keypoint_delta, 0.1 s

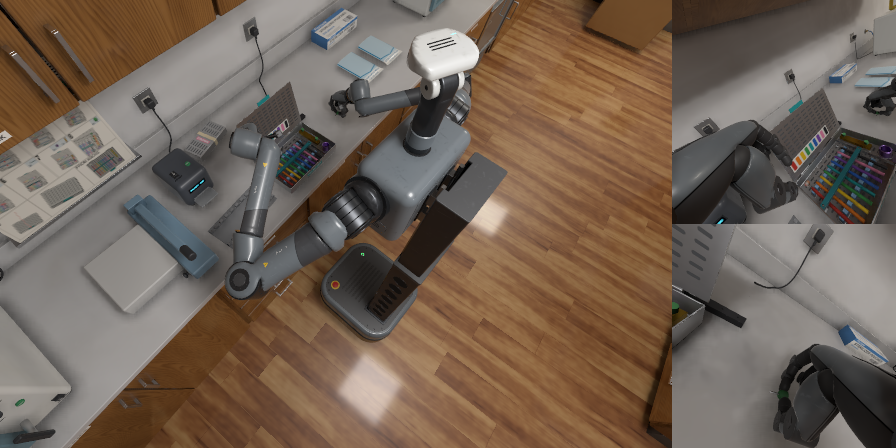R 58 1101 1086, 0 100 -1, -58 1 81, 0, tips 17 34 107, 25 56 109, 6 44 65, -13 42 58. L -207 867 705, 19 96 20, 48 8 -87, 11, tips 17 -27 123, 25 -65 125, 6 -44 75, -13 -40 67. Base. Camera 1121, 4 90 44, 100 -4 0

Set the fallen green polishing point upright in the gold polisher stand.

R500498500501500500501500500t501504499i500497498m500500500r500500500 L500500500498500504502501496t500500500i500500500m500500500r500500500 B500500500
